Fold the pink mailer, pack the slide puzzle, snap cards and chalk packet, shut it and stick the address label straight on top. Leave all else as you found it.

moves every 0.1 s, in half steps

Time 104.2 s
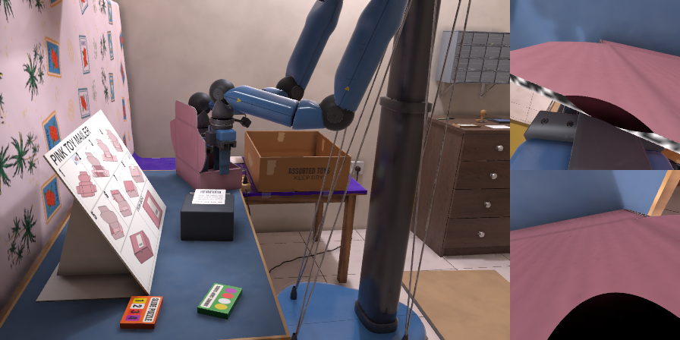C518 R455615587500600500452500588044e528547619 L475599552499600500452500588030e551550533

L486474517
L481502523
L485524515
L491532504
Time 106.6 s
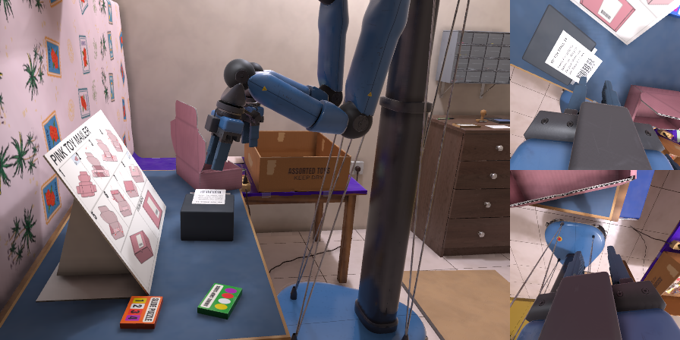C518 R497592602499600500452499588044e565554635 L473582506474597496454491588030e562553523

R517500508
hold
hold
hold
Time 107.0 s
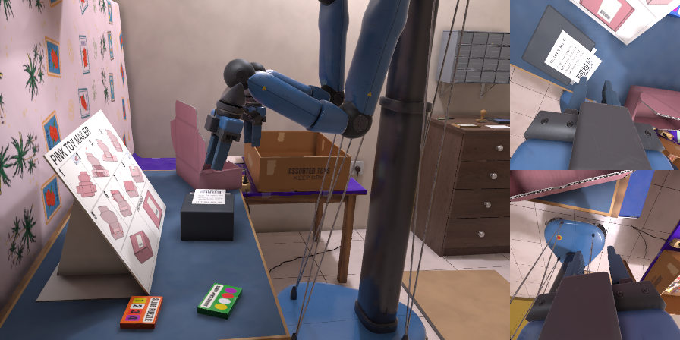C518 R497592603499600500452500588044e567554636 L473582506474597496453491588030e562553523

hold
L504500501
hold
L502500500
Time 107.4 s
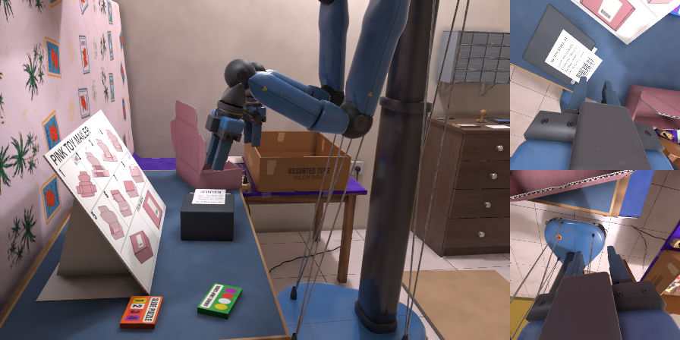C518 R497592603499600500452500588044e567554636 L473582506474597496453491588030e562553523

hold
hold
B499502500
B496509500
L502500500 B492518499
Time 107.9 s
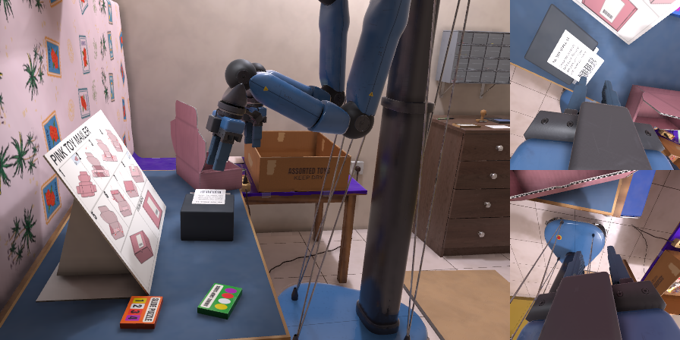C518 R498592601500600500452500588044e568554635 L474582504475597495453492588030e563553522

B489526498
R506498493 B486533498
B483538498
B482541498
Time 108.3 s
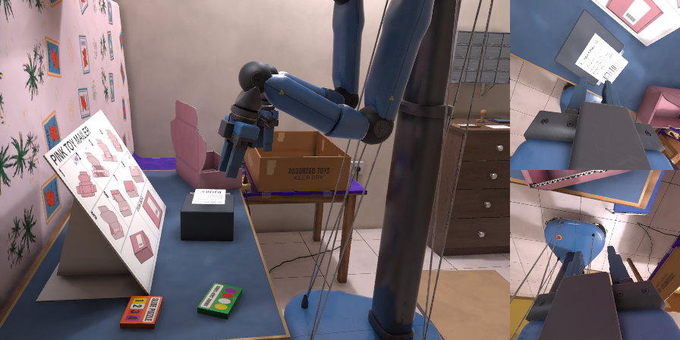C518 R508592587499600500453500588044e577554622 L483582491474597496454491588030e571553509

B482541498
B483539498
B485534498
B488528499
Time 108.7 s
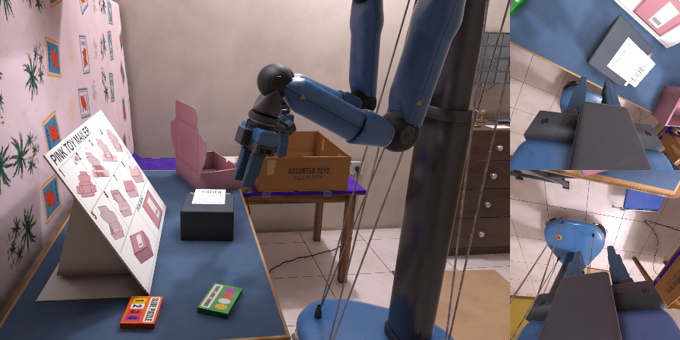C518 R518592572499600500453499588044e587554607 L493582476474597496455491589030e581553493

B491520499
B495511499
B500504500
B505505500
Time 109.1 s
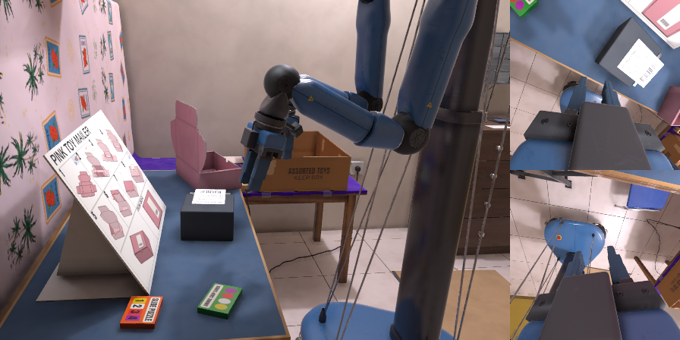C518 R521592568499600500453499588044e591554601 L495582472474597497455491589030e584553488

B512511499
B519517499
B525522499
B529527499
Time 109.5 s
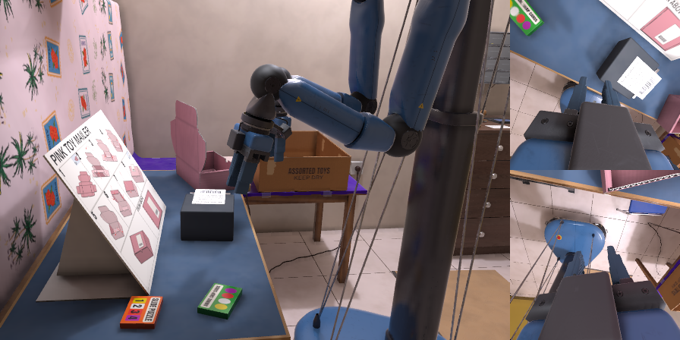C518 R514592562499600500454500589044e584554593 L489582465474596496455492589030e577553480

R497500495500500498500 B533531499
B536533498
B537533498
B536532498
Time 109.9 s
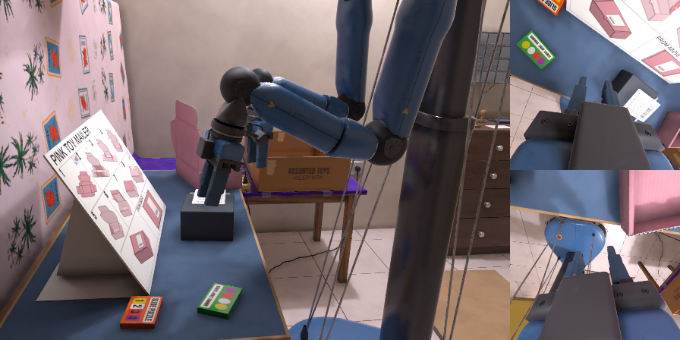C518 R499592543500600500454500589044e571554577 L473582447474597496455491589030e564553464

B535532498
B533530499
B529526499
B524522499
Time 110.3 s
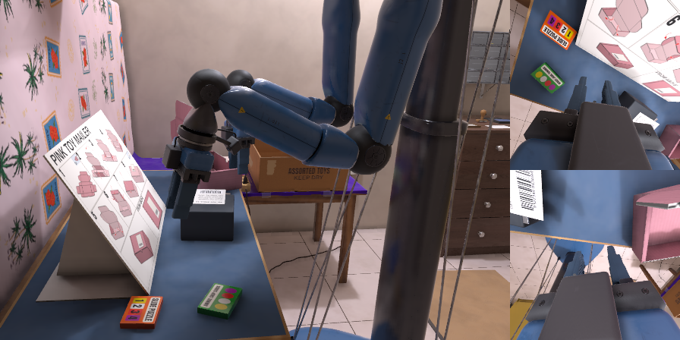C518 R487592528500600500454500589044e559554562 L460583432474597497456491589030e551553449

B518517499
B512511499
B506505500
hold
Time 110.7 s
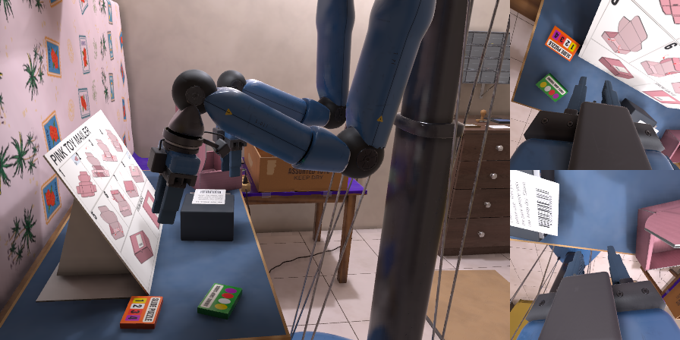C518 R483592524500600500455500589044e554554556 L456582428474597497456491589030e546553443

hold
hold
hold
hold
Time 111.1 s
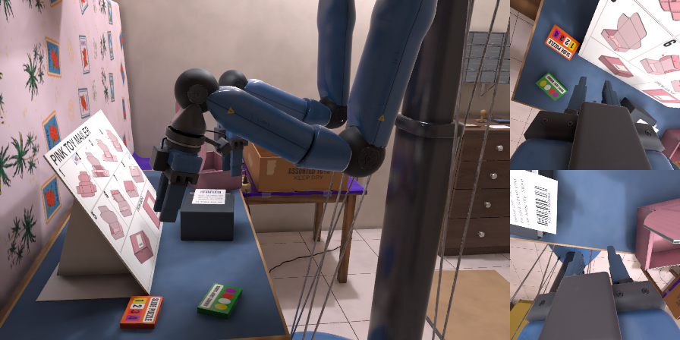C518 R484592524500600500455500589044e554554556 L457582429474597497456491589030e546553443

L495512483499532496540
L495520471496564491540
L494522466496576491540
L494522466497576493540
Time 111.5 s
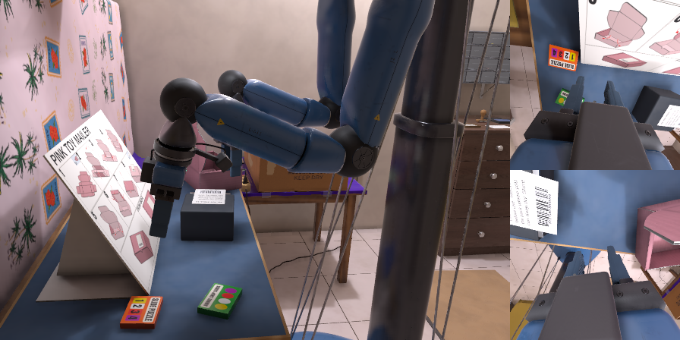C518 R483592524500600500455500589044e554554556 L456586423479598504493495600039e542552440

L492524466499576496540
L492524466498576498530
L494524466500576500500
L494524466502576502500
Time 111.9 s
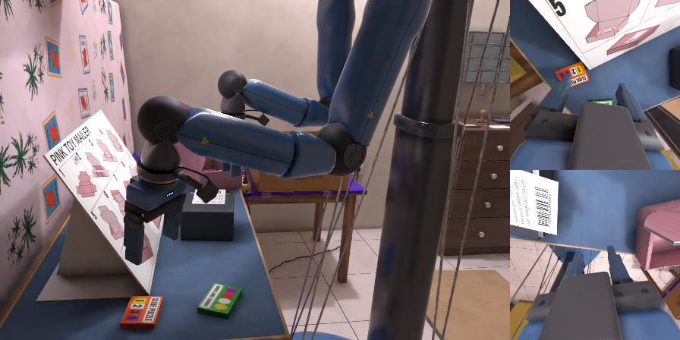C518 R483592524500600500455500589044e554554556 L454592415487598515555494583083e535550436

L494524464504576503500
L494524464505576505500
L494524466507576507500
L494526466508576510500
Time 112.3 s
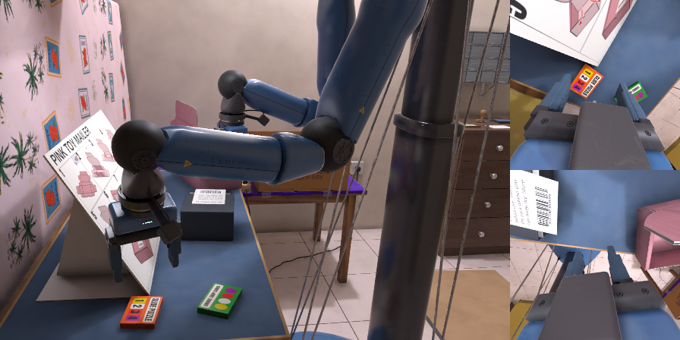C518 R483592524500600500455500589044e554554556 L453598407495597525592495538083e528546429

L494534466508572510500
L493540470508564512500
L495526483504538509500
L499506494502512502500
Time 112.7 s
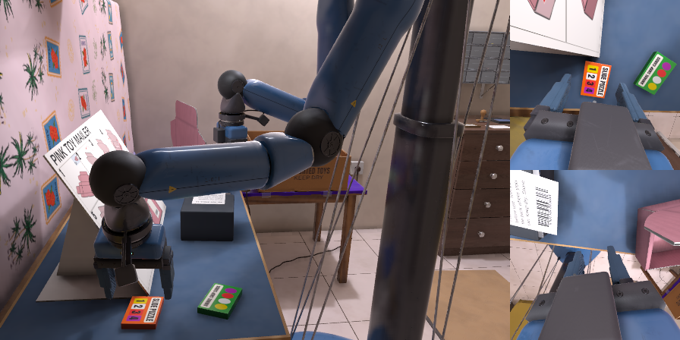C518 R483592524500600500455500589044e554554556 L452605402500595531600500501083e521542423

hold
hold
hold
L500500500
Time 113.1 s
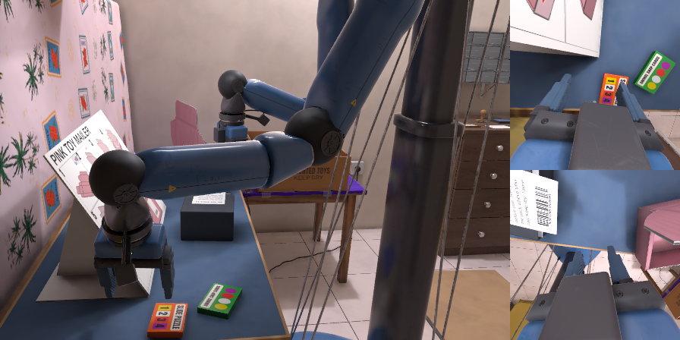C518 R483592524500600500455500589044e554554556 L452604402500595531600500501083e521542423

L513494496
L535482486
L550488481500498500500
L553508479
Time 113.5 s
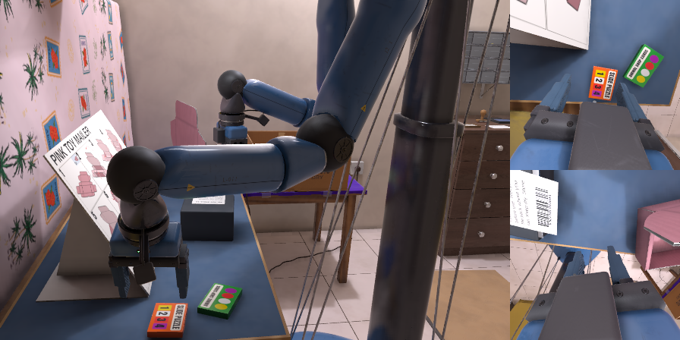C518 R483592524500600500455500589044e554554556 L460603399500595531600500502083e526544424

L540516483500498500500
L518510491
hold
hold
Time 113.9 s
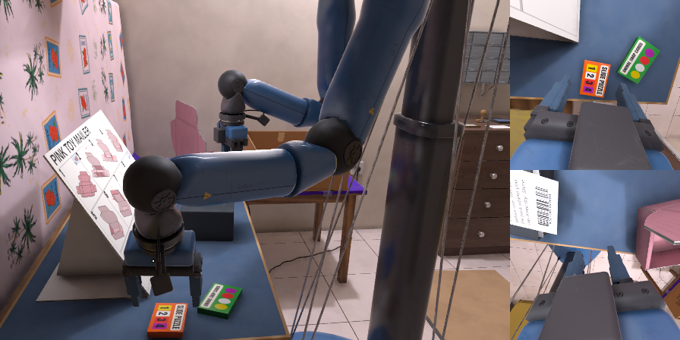C518 R483592524500600500455500589044e554554556 L464605397499595531600500503083e530546424

hold
L502522500
L502544500
L502546500
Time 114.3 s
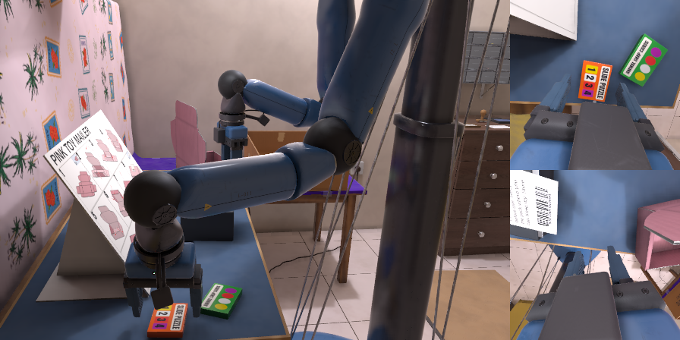C518 R483592524500600500455500589044e554554556 L464611397499595531600500503083e530546424

L498536500
L498520500
L500506500
hold
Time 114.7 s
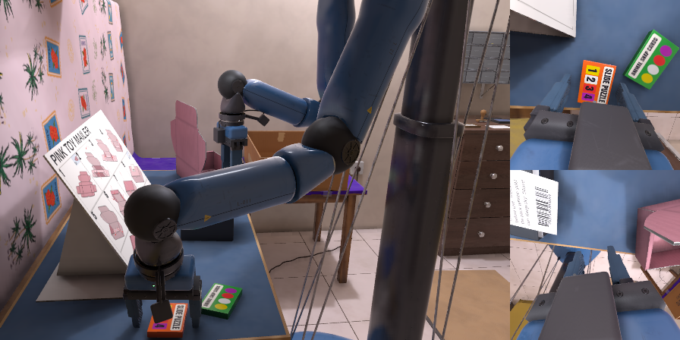C518 R483592524500600500455500589044e554554556 L463614397499595531600500503083e529545423

L502500500500500500462
hold
hold
hold
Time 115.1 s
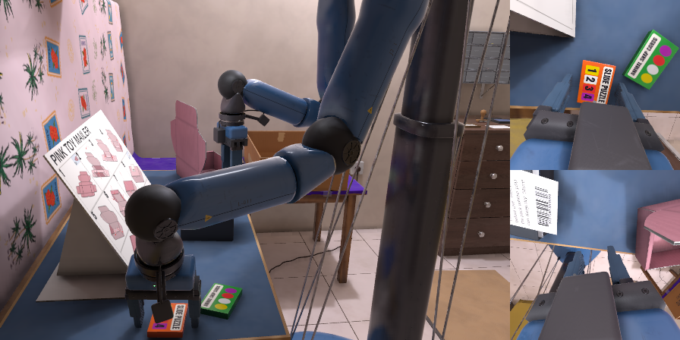C518 R483592524500600500455500589044e554554556 L464614397499595531600500503079e529545423

hold
hold
hold
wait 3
R465492477502498509526 L500476500
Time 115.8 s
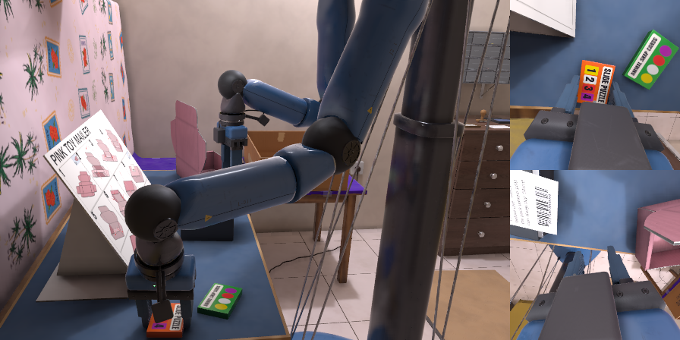C518 R483592524500600500455500589044e554554556 L464614397499595531600500503054e529545423

R431488457503496517500 L501450504
R413490462503498515500 L512438525498494502500
R404494478504498511500 L524438547497486506500
R404494505 L533444563497480508500
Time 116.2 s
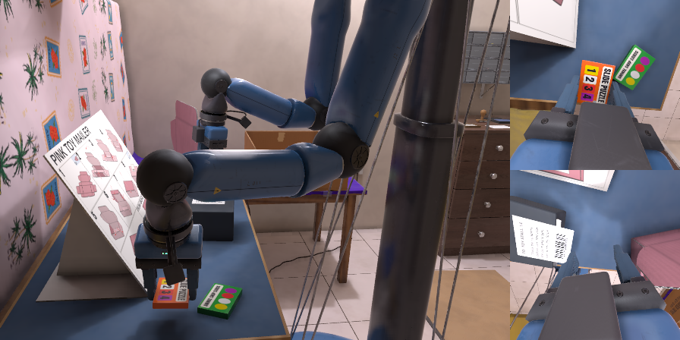C518 R465590516490599503453493588070e540554549 L466602402495596529600502508054e536549429

R406494525500500498500 L539450574496476509500
R410494538499500494500 L542454579496476509500
R412496545497500493500 L541458579498476510500
R412500545495500495500 L541458577500476510500
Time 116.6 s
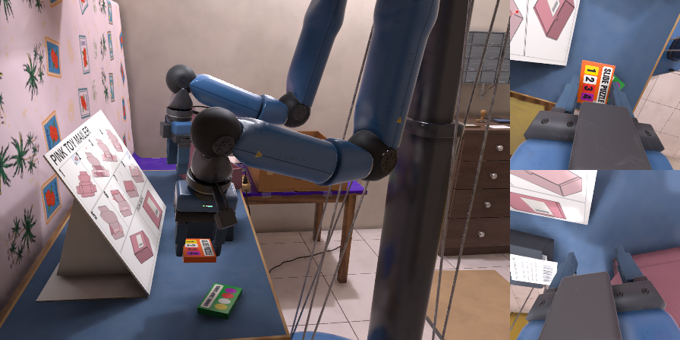C518 R445589523494600502453495588070e522551545 L475592419483596523596510526054e553554441

R411504545492502497500 L538462570500478510500
R409510540490502498500 L522476545
R408516534490500500500 L507492516502496502500
R406522525489500506500
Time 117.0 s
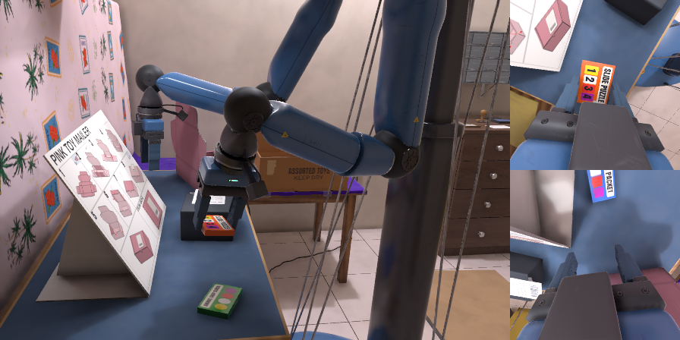C518 R425591532496600495453503588070e505544546 L480586429476595521592515536054e564554447

R404526513488502512500
R408528491489500516500 L500500500
R414532472490498523500
R424540458495500528500
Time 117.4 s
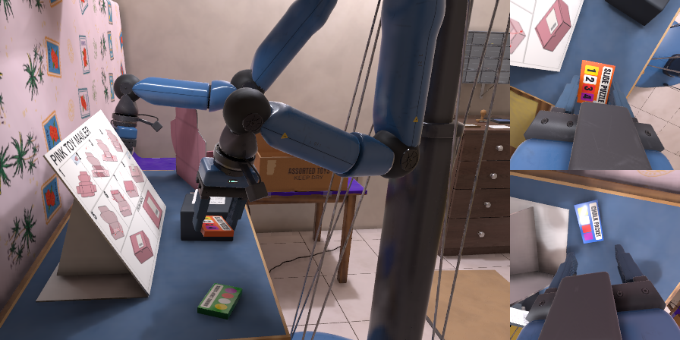C518 R404598531486598486452505588070e492536547 L479587429476595521592515536054e564554447

R440544450497500528500
R466528463499500518500
hold
hold
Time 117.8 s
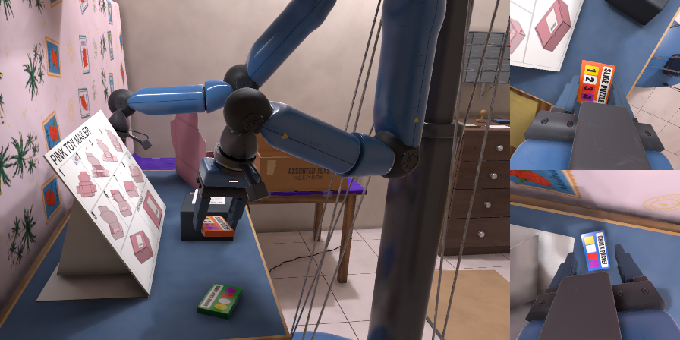C518 R395604524473595485452500588070e489534544 L480587428476595521592515536054e564554447

hold
hold
hold
R500524498
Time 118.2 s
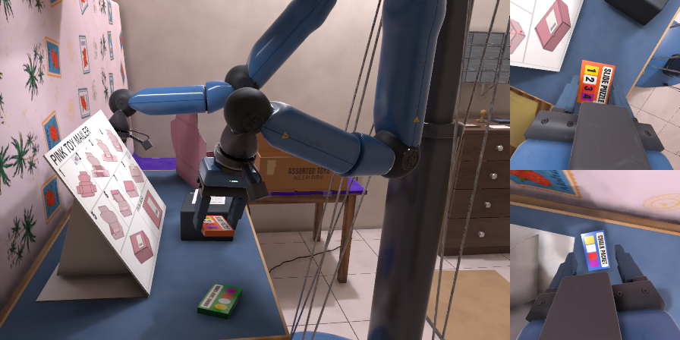C518 R396604524473595485452500588070e489534544 L480586429476595521592515536054e564554447

R500544498
R500546500
R502536500
R502520500
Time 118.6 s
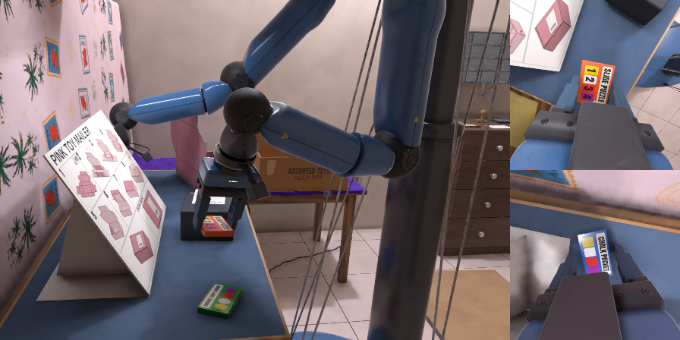C518 R396614524473595485452500588070e486531543 L480587429476595521592515536054e564554447

hold
hold
R500500500500500500470
hold
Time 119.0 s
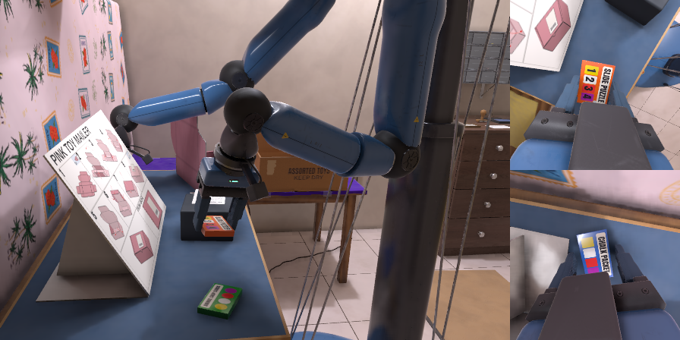C518 R396614524473595485452500588070e486531543 L480586429476595521592515536054e564554447

hold
hold
hold
hold
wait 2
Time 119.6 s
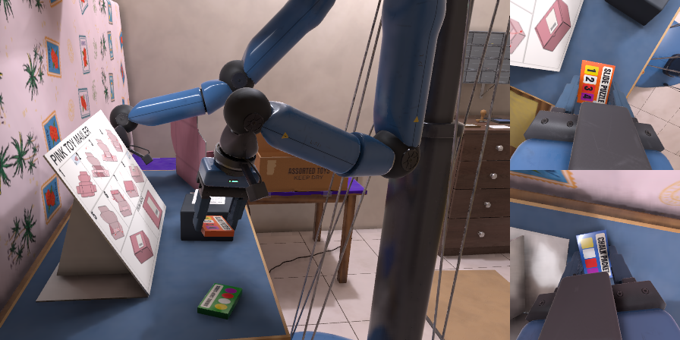C518 R396614524473595485452500588049e486531543 L480586429476595521592515536054e564554447

R502474500
R506448503
R525438521499506494500
R548438537498514487500
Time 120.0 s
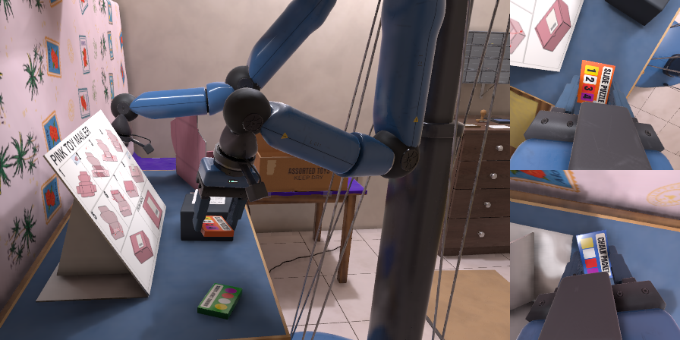C518 R397607524473595485453500588049e491536545 L479587428476595521592515536054e564554447

R572448542501518486500
R587458538504522487500
R595462524508522491500
R597460503511520496500
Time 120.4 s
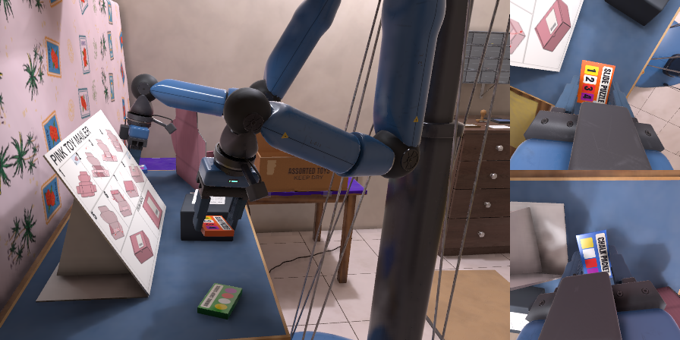C518 R416595533480598491468502595049e507545548 L480586429476595521592515536054e564554447

R598462487512516500500
R598466475510512502500
R596474465508508501500
R593480458506504499500
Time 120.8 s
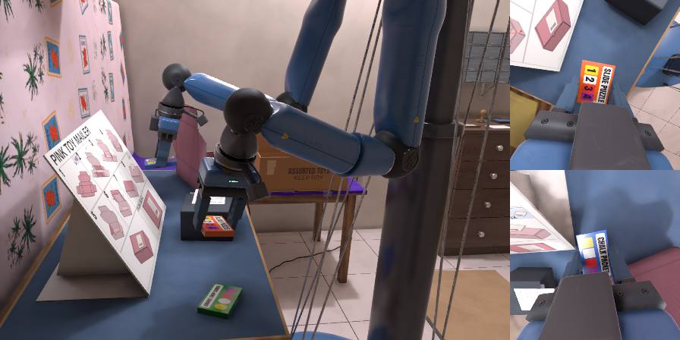C518 R437587529478598501477494597049e525551547 L480586428476595521592515536054e564554447

R595484456504500499500
R597488459502496500500
R599490469500492500500
R604492485500488498500
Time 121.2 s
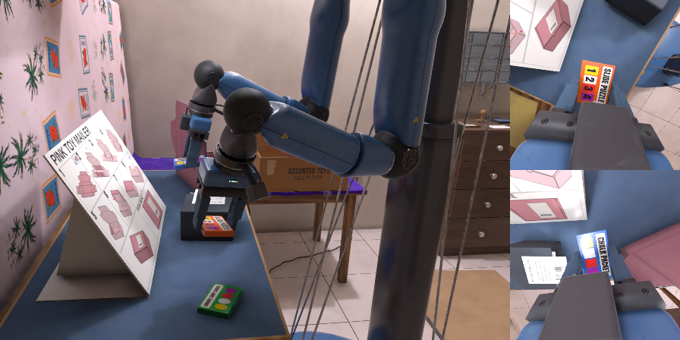C518 R459584521478597502475492596049e541554550 L480587428476595521592515536054e564554447

R602494509500486500500
R595496534500484502500
R579496559500482502500
R555494579500482502500
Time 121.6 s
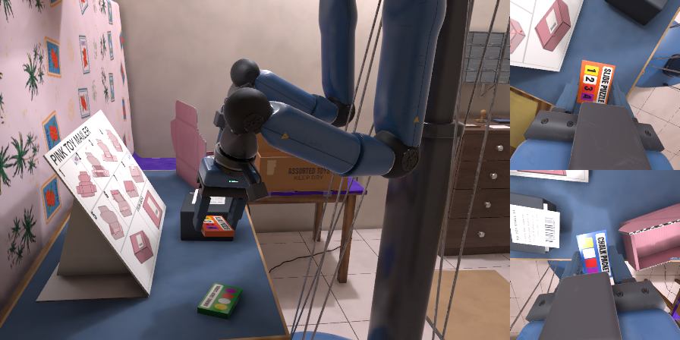C518 R479583528476597499463492593049e562552559 L480586429476595521592515536054e564554447

R514494590500482502500
R480496586501484504500
R476498553
R489500518502498500500
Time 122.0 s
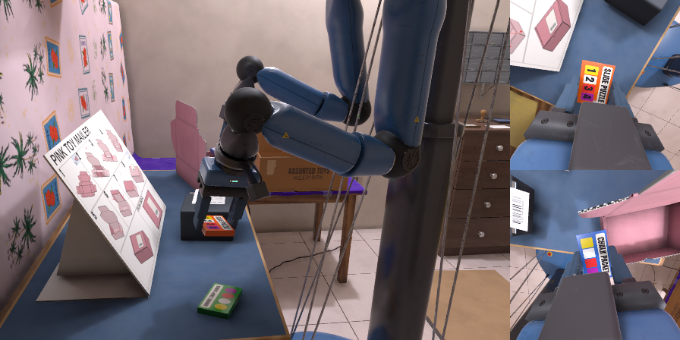C518 R479582544474597496454492588049e569551554 L480586429476595521592515536054e564554447

hold
hold
hold
B499497500
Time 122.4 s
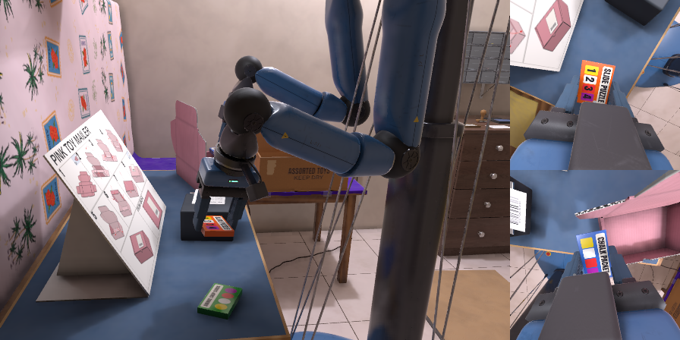C518 R478582545475597497454491588049e568551554 L480586429476595521592515536054e564554447

B497492500
B496486499
B494480499
B493474499
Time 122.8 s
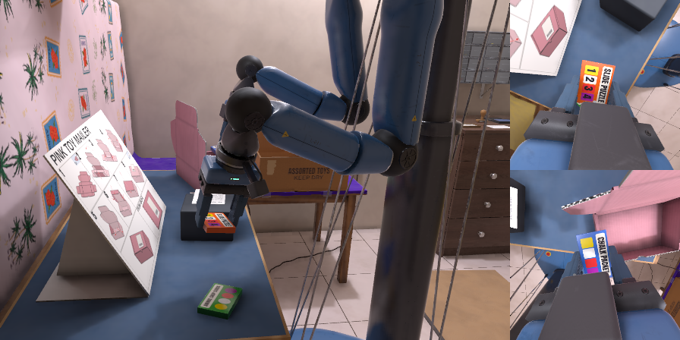C518 R479582550475597497454491588049e569551560 L480587434476595522592515536054e565554452

B491469499
B490465499
B489462498
B488458498
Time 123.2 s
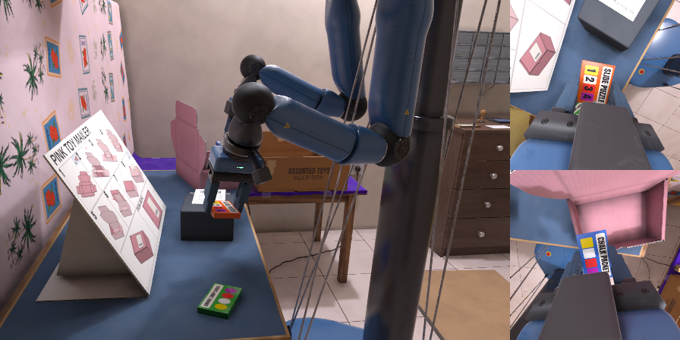C518 R482582567475597497454491588049e572551576 L482587451476595522592515535054e567554468

B487455498
B486452498
B486451498
B485450498
